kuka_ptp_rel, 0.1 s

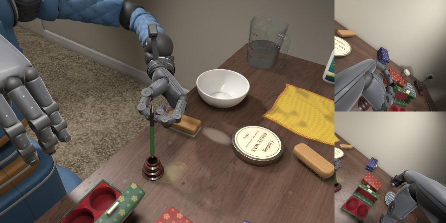R joints 123 17 -78 91 73 -97 71, 596 -28 287, 0 0 -100, 100 0 0, 96, tips 17 -13 122, 29 106 124, 6 107 125, -18 107 121. L joints 62 60 -50 108 87 -28 79, 629 178 151, 9 -97 -22, -96 -15 26, 0, tips 17 -34 107, 25 -55 109, 6 -44 68, -13 -42 61. Torso joints 196. Camera 921 -139 539, -48 60 -64, 79 61 -2

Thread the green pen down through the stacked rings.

L: PTP_REL {A1 -0.50, A2 -0.15, A3 -0.06, A4 -0.27, A5 0.13, A6 0.40, A7 -0.63}
